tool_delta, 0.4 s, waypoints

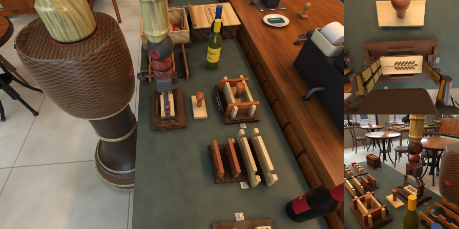R -53 615 513, 1 100 -1, 6 -1 -100, 118. Camera 645, -4 80 60, 100 6 0

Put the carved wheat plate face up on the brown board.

R500499505500500500488
